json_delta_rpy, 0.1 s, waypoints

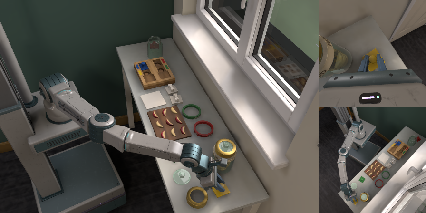R 508 -701 36, 48 -33 -81, -57 -82 0, 23. Base. Camera 26 -1118 1079, 32 63 -71, 89 -46 -1

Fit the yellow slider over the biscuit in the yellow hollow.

{"arm": {"position": {"x": -13.7, "y": 16.5, "z": 34.3}, "rotation": {"roll": -0.1, "pitch": 0.0, "yaw": 0.0}, "grip": 0.14}}
